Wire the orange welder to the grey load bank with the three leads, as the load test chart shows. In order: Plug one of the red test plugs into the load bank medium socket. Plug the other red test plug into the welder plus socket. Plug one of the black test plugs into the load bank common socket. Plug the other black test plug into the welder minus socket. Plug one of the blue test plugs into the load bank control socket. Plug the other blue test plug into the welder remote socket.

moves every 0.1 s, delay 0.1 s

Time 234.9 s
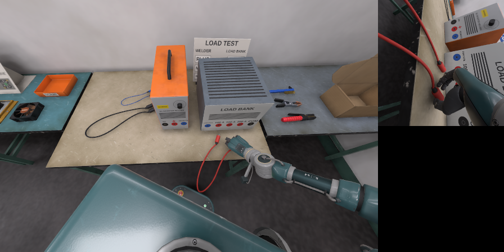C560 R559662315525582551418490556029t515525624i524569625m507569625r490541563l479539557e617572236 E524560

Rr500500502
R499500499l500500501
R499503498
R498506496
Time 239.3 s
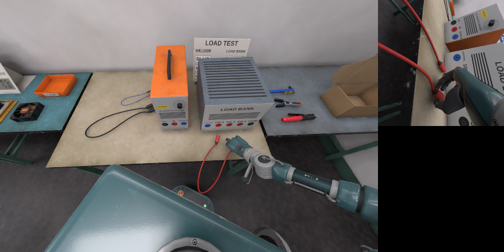C560 R559662315524582551418490556025t514525624i525563624m507567625r490541558l478541553e617573235 E524560

Rt501501501i498507501l501499504
Rr500500502l500500502
Ri499502500l500500502
Rt500503500i500502500m500499500r500500503
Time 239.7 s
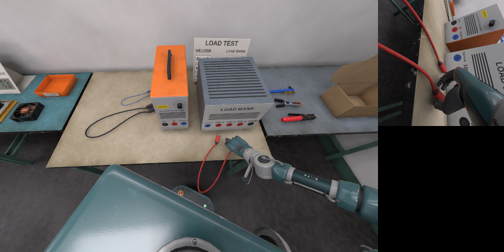C560 R558662315524582551417490556032t515524625i523573625m506569625r490540563l479539558e617573235 E524560

Rt501507498i500497499m500497499r500500501l501500500
Rt501501499i501494500m500500499r500500502l501500501
Rm500501500
R500504499
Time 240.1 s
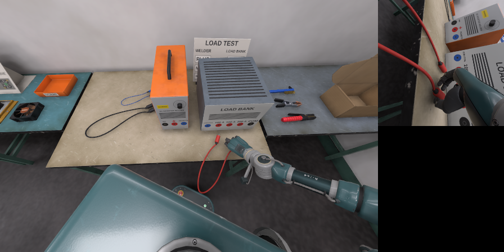C560 R558662315524582551417490556026t515528624i523572625m506567625r490540565l479539559e617573235 E524560

R501508498i500497500
R499500500500500500500i500497500
R500499500499500499500
hold
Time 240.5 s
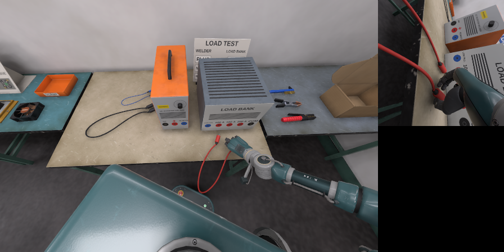C560 R559662315524582552417489555028t515525624i523570625m506568625r490540566l479539560e617574235 E524560

R499500499
Ri501500500
hold
Rt500499500i500499500
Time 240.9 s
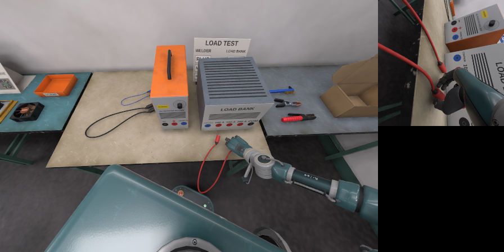C560 R558662315524582551417490555028t515525624i524567625m506568625r490540566l479539560e617573235 E524560

R499501499499501499500t500504500i500495500m500495500
R500502498
Ri500494500m500495500
Rt500501500i500493499m500495500
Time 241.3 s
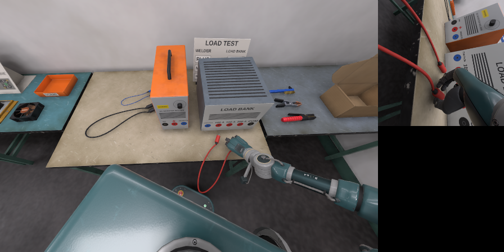C560 R559662315525582551418491556023t515528624i524567626m506564625r490540566l479539560e617573235 E524560

R500503499t500498500i500492499m500499500
Ri500492499
Ri500493499
Ri500492499m500501500
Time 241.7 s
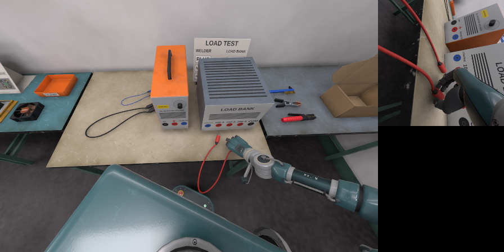C560 R558662315525582551418490556022t515526624i524563626m506563625r490540566l479539560e617573236 E524560

Ri500492499
Ri500492499
Ri500491499
Ri500490499
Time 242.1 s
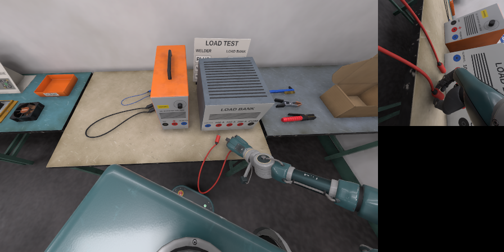C560 R558662315525582551418490556021t515526624i524560627m506564626r490540566l479539560e617573236 E524560

Rt501510498i499491497m500495498r500500499l500500499
Rt503526492i497485493m499488495r500500497l500500497
Rt505539483i495478488m499482491
Rt505538482i494475487m499484492r500500497l501500497
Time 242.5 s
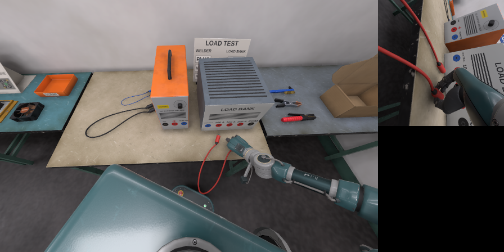C560 R558661315525582551418490556016t515529624i525559627m506560624r490540565l479539559e617573236 E524560

Ri495473487m499482491r500500497l501501497
hold
Rr500500497l500500498
Rr500501497l500500498
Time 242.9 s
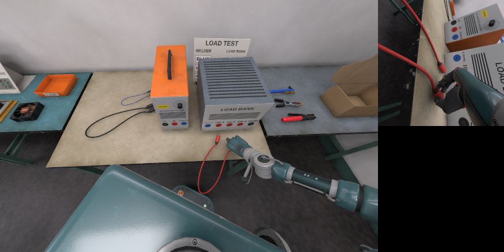C560 R558662315525582551418490556014t514531623i523559627m505560624r490540561l479540555e617573236 E524560

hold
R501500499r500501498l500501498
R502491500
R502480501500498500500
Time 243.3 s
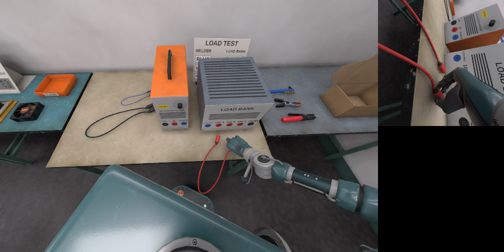C560 R559662315525583550418491556014t514531623i523559627m504560624r490541558l478540553e617572235 E524560

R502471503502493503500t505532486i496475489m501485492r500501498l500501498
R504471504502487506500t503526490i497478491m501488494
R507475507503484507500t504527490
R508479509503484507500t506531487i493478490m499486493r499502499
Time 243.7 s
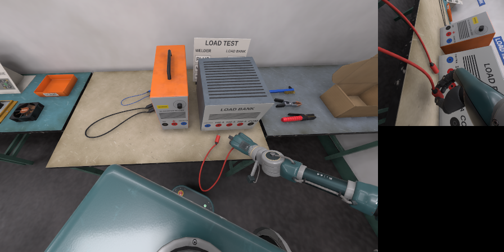C560 R559653316517582554413486548013t513530623i526558626m506560624r490542556l478541551e619566231 E524560

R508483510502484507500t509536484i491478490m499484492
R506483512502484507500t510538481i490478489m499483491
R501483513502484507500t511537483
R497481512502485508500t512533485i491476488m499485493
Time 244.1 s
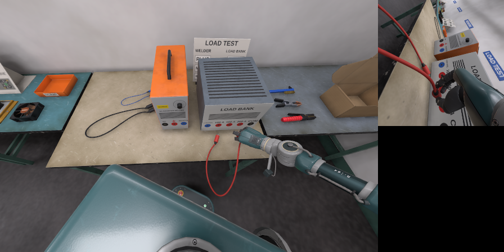C560 R562645320496581558407476527010t510532623i528556626m506558624r490543555l478542550e619567226 E524560

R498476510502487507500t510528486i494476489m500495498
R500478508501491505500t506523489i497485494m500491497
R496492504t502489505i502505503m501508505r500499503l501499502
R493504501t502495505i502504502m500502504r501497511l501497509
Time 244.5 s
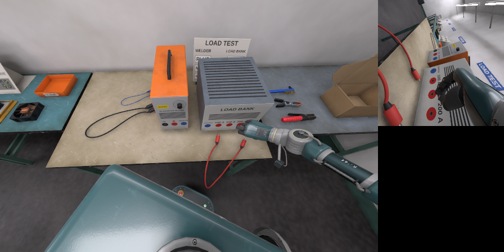C560 R562637324479578558406467510000t513545619i522547623m506552621r490543555l478542550e619568228 E524560

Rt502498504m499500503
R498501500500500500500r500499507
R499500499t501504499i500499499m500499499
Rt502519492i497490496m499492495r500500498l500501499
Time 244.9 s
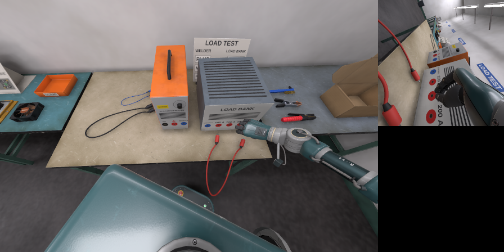C560 R560638325477578558406466509000t515540625i524551625m506553625r490540566l479539559e619569229 E524560

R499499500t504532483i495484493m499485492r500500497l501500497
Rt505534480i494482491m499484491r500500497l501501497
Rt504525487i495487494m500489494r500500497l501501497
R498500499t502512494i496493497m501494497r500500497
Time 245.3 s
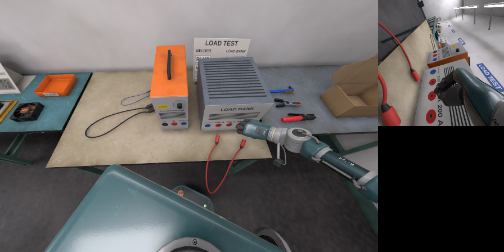C560 R560638325477578558406466509000t515550621i525547624m505549623r490540563l479539557e619569229 E524560

Rt501503498i500497499m501499500r500500497l500500498
Rt501494501i504500501m501503502r500500497l500500498
Rt499493501i501501501l500500498
R503496498t498493501i501502501m499505502
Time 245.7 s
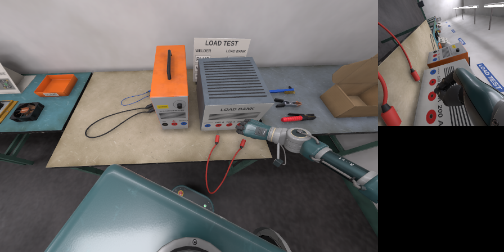C560 R560638325477578558406466509000t515549621i525549625m505549623r490540560l479540554e619569229 E524560

R510488494502501500500t498486502i502508502m499511503r500500502l500500502
R517484491505504500500t498478503i502516503m500518503r500500504l500499504
R521487487510508500500t498478502i501518501m501518502l500499503
R524493485514511501500t500487501i501515500m501511500
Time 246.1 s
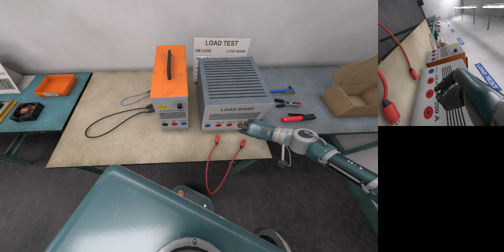C560 R564634323478577560407466510007t513536623i526556627m504560626r490540561l479540555e620567224 E524560

R528497484516513501500i499507498r500500502l500500502
R532499482515514501500i498504498
R534500479515514500500i498501499r500500502
R528502475514514501500t501501500m501500499r500500502l500500502
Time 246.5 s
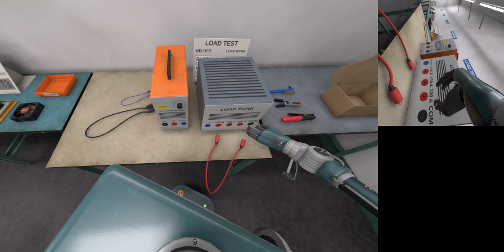C560 R576632318489563577410461519032t513523623i525569626m505571626r490540564l478539558e618570208 E524560

R513505472512516501500
R491509471508515501500m501499500
R467513475502512500500t501501501i499499499m500499500
R455515482496509499500m500499500
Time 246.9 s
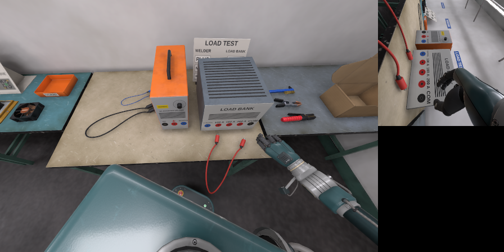C560 R581633307507549587416456532031t514524624i524570626m506570626r490540566l478539560e614572192 E524560

R455515492489506498500l501500500
R469512500484503497500
R487509508481500497500
R502506513480498496500e501509512
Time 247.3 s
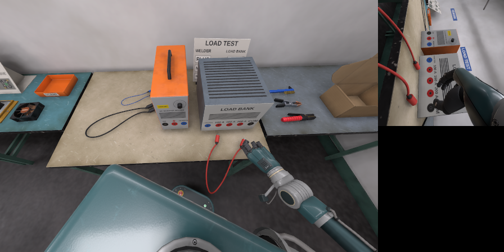C560 R568639304515560579418463544030t515524624i524569625m506569626r490540566l479539560e610580189 E524560

R511504517480497496500e507503522
R513505517481497496500
R514509517483497496500
R512514515488497497500
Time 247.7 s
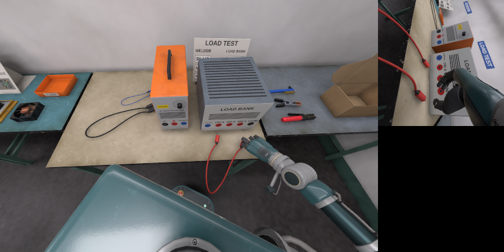C560 R571642309516578560415480549030t515524624i524569625m506569626r490540566l479539560e611584196 E524560

R509519511494498499500
R505519505
R502512502
R499505500
